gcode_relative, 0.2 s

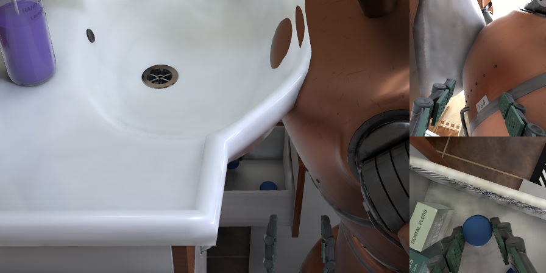R 399 -397 212, 16 -20 -97, -83 -56 -2, 42. L 298 138 598, 0 -57 82, -100 6 4, 70. Camera 418 819 1476, 3 -71 -70, -100 -1 -3

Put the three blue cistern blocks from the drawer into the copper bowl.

T1 G91 G1 X0.0 Y0.0 Z0.0 A0.0 B0.0 C0.0 S33.7
